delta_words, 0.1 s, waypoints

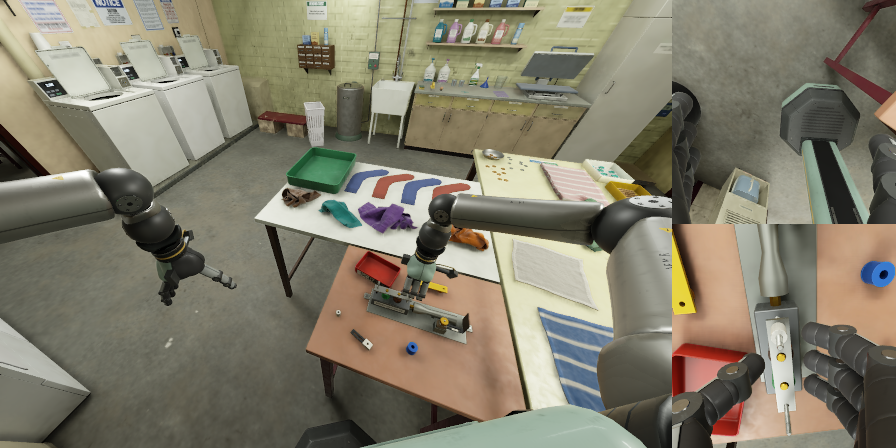R 248 650 390, -3 100 -6, -34 -7 -94, 29, tips 0 -24 145, 23 22 147, 0 23 147, -23 22 147. L -351 522 309, 0 100 0, 99 0 16, 126, tips 0 76 145, 23 -74 147, 0 -74 147, -23 -74 147. Base. Camera 1654, 0 69 73, 100 0 0

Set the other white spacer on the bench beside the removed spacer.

R right 4 down 42 away 1 tipright 1 close 1t500499500i500500500m500500500r500500500 L right 0 B500500500
